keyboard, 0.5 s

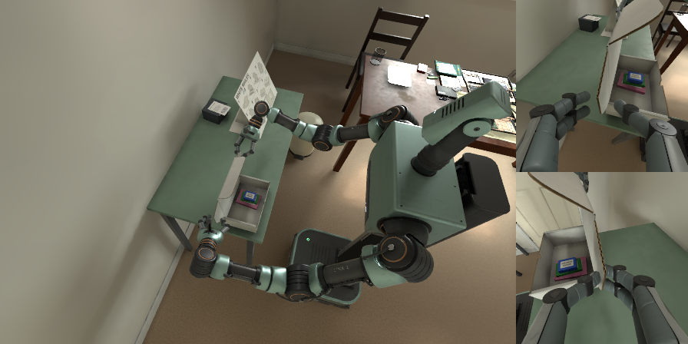R -36 942 685, -39 60 -70, -88 -1 48, 0, tips 0 -9 145, 12 5 146, -12 6 146. L -124 932 359, 3 59 80, 100 1 -5, 33, tips 0 26 146, 12 -25 146, -12 -25 146. Base. Camera 1906, 4 84 53, 100 -5 0

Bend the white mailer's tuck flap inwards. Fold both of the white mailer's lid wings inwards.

L> f8 w11 x2 thumb 0 -3 0 index 0 2 0 middle 0 2 0
